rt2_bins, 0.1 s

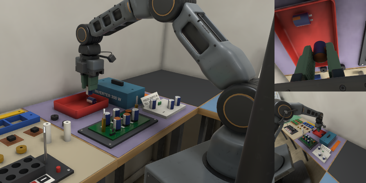R 592 141 96, 0 -1 -100, -96 -30 0, 23. Base. Camera -208 537 378, 75 -58 -32, -59 -80 7

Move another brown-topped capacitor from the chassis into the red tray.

0 128 128 128 128 128 128 255 128 128 128
